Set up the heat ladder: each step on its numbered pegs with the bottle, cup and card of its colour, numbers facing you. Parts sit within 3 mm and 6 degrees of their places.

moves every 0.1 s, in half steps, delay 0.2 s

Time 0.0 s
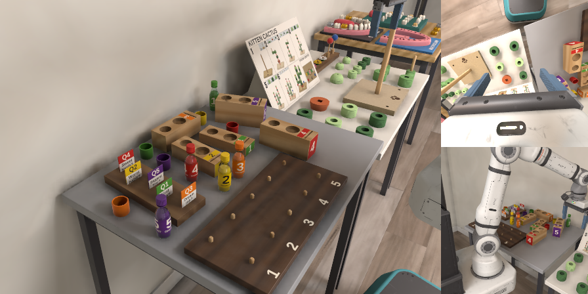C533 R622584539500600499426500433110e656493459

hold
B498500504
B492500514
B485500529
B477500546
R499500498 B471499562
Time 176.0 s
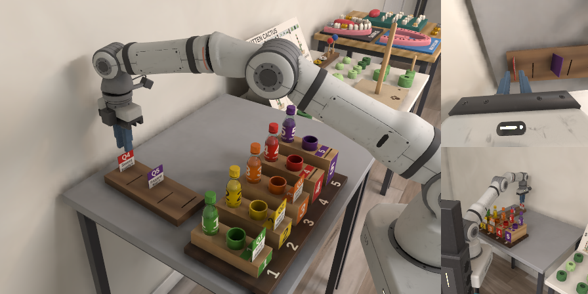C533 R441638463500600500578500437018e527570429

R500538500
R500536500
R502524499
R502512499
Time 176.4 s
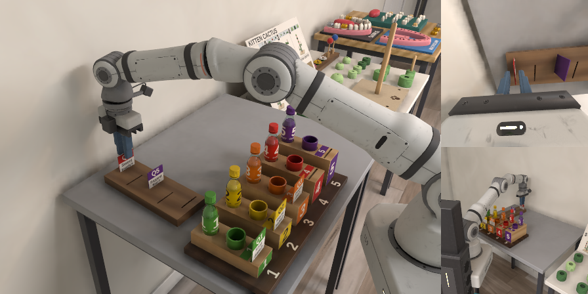C533 R440644463500600500578500437018e526572429

R500504500
hold
hold
R500498500500500500482
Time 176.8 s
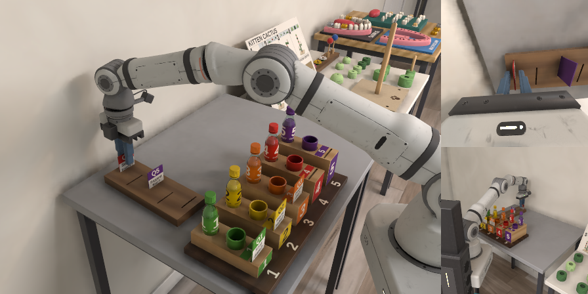C533 R440648462500600500578500437018e525573429

hold
hold
hold
hold
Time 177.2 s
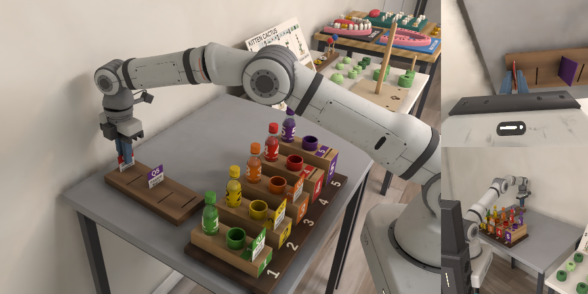C533 R440648462500600500578500437006e525573429

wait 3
R501488502
R503472501
R502440499
R505412497
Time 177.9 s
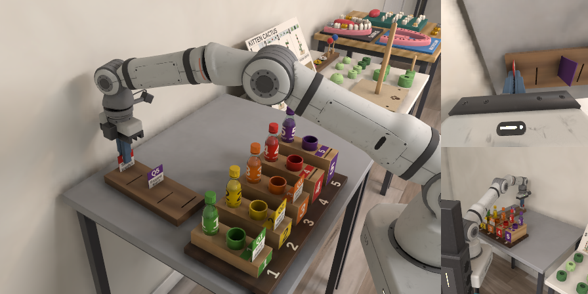C533 R440647463500600500578500437002e525573429

R526398493
R550394488
R584392479
R610392472499498498500
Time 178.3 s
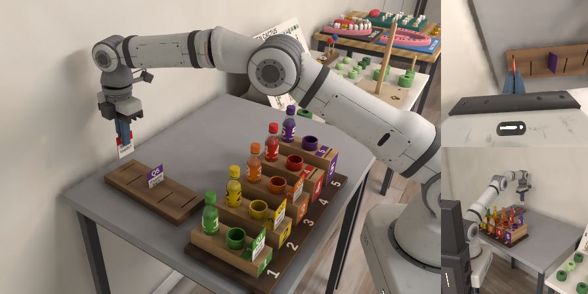C533 R441634462500600500578500437002e529565428

R626396469
R629408467499498498500
R629438467
R629466467499496498500
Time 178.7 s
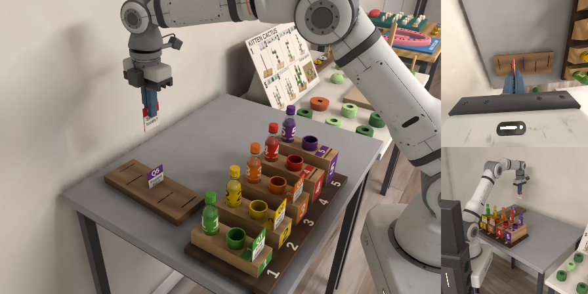C533 R461611458500600500578500438002e549538422

R628486469
R627496468
R629500467502498499500
R630500469
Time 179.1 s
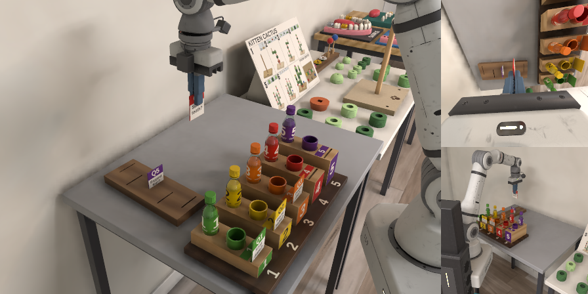C533 R492599450499600500580500440002e574520413

R630500469499498498500
R627500468499498498500
R627506468499496498500
R627514468
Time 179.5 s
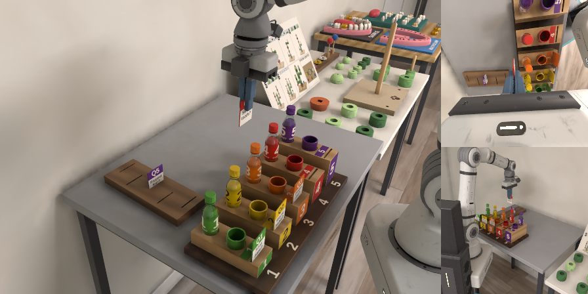C533 R520600444499600500580501440002e598513403

R619534472
R604554475501498497500
R570574484
R538584491
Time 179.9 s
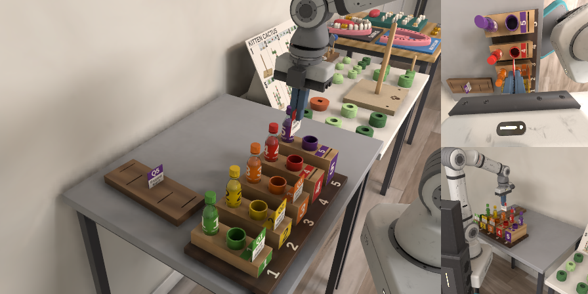C533 R546603437499600500581501442002e620512391

R514580497
R504566498
R500542500
R498522501
